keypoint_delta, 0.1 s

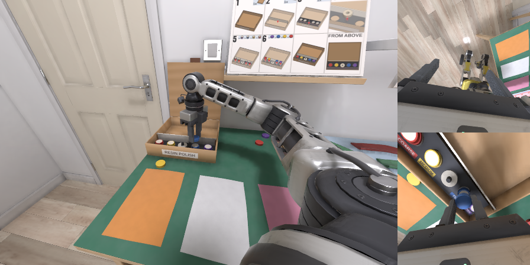R -15 284 458, 0 100 0, 59 0 81, 36. L -367 -8 -32, 0 100 0, 74 0 67, 110. Base. Head -42 30. Camera 371, 0 50 87, 100 0 0

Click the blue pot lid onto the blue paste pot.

R500503500504500505497500495 L500500500 B500500500
